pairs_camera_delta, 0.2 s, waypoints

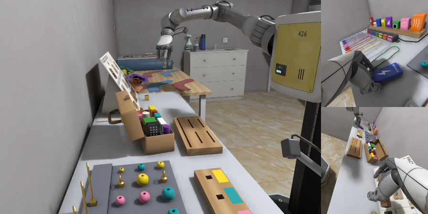R 31 -208 1128, 4 95 31, -37 30 -88, 30, tips 13 19 134, 16 83 136, 7 47 80, -11 44 71. L 190 257 280, -28 89 36, 15 -33 93, 22, tips 14 -24 134, 16 -76 136, 7 -47 76, -11 -43 68. Base. Camera 354, -3 -95 -31

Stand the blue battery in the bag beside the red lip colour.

R: position x=+0 y=+0 z=+0 rotation rx=-0.1 ry=+0.0 rz=+0.0 grip=+1 thumb thumb_x=+0 thumb_y=+0 thumb_z=+0 index index_x=+0 index_y=+0 index_z=+0 middle middle_x=+0 middle_y=+0 middle_z=+0 ring ring_x=+0 ring_y=+0 ring_z=+0 | L: position x=-3 y=-12 z=-4 grip=-15 thumb thumb_x=+0 thumb_y=-7 thumb_z=-1 index index_x=+1 index_y=+7 index_z=-1 middle middle_x=+0 middle_y=+0 middle_z=-2 ring ring_x=+0 ring_y=+0 ring_z=-2 | base forward=+0 left=+0 turn_left=+0.0
